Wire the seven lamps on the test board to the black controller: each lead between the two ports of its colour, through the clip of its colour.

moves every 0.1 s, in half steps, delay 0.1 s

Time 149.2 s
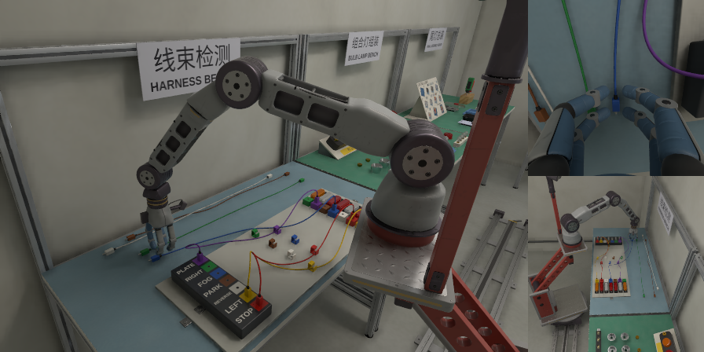C526 R424669468497600498563500422017t519484646i518517646m482517647r482483647e489539453

R500516500
R502530500
R502536500
R502530500t500501500i500499500m500498500r500502500
R500522500t500504500i500496500m500495500r500505500
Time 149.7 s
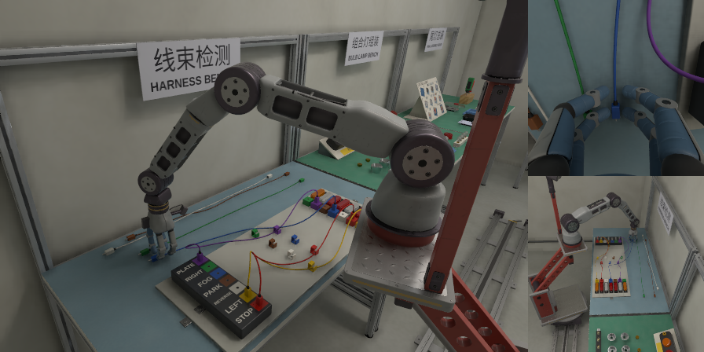C526 R425675468497600498563500422017t519484646i518517646m482517647r482483647e489543453

R500512500
Rt500504500i500496500m500495500r500505500
Rt500504501i500496501m500499500r500501500
Rt500504500i500496500
Rt500505500i500495500r500500499
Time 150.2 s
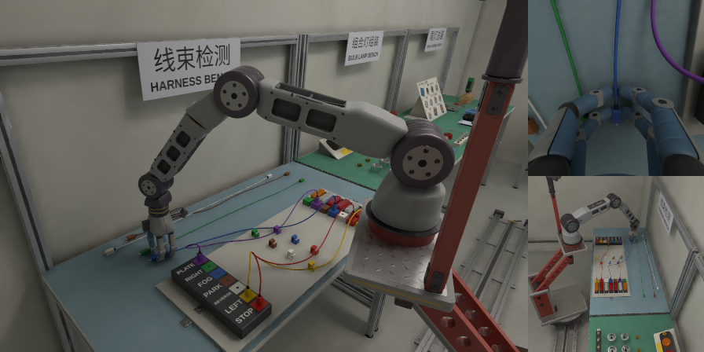C526 R424676469497600498563501422008t519488647i518512647m482514647r482486647e488545453

Rt500506500i500495500
Ri500495500
Rt500505500i500495500
Rt500506499i500494499
Rt500507499i500493499
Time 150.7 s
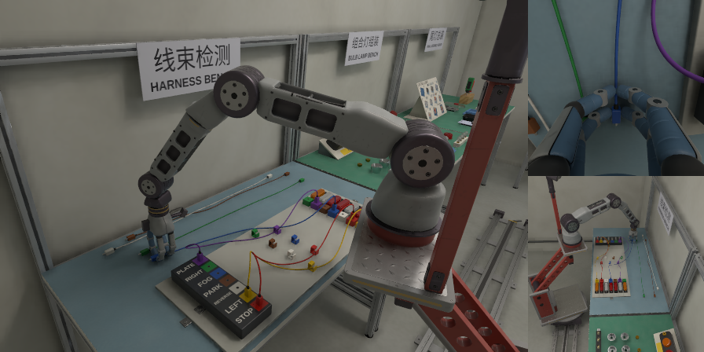C526 R424676469497600499563501422000t519493648i518508647m482514647r482486647e488545453

Rt500511495i500485493m500485494r500513495
Rt500528482i500462473m500462476r500537478
Rt500541466i500447448m500448454r500552456
Rt500544461i500445440m500446447r500554448
Rt500541464i500448443m500447448r500553449
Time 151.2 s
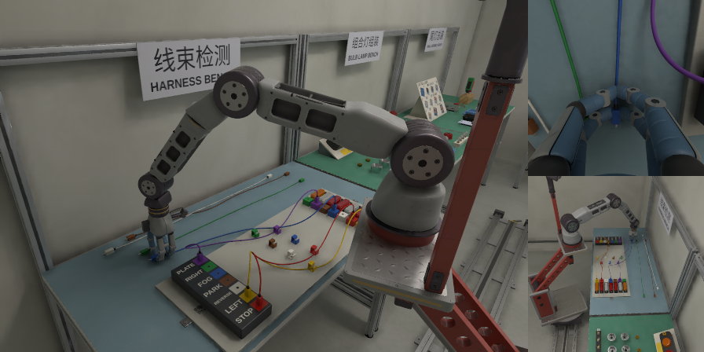C526 R425677468497600499563501422000t519497646i518505646m482511646r482488646e488545453

R500504500i500448444
R500502500t500540465
R504488499
R510468500
R517448497500500498500r500553450
R519436493503498496500
